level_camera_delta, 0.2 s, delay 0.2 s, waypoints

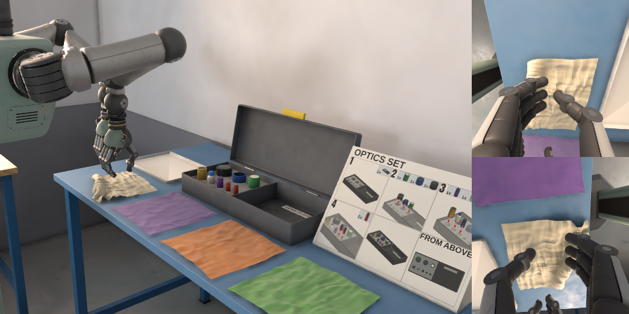R -385 551 1581, 0 100 1, -80 1 -60, 48, tips 0 -33 145, 23 32 147, 0 32 147, -23 32 147. L -455 554 1720, -4 100 -4, 80 5 60, 9, tips 0 14 145, 23 -13 147, 0 -12 146, -23 -12 147. Base. Camera 647, 1 30 95, 100 -2 0

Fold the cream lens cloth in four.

R509496507499500501511t500493500i500506500m500507500r500507500 L490492488503500496511t500507500i500493500m500493500r500493500 B500500500
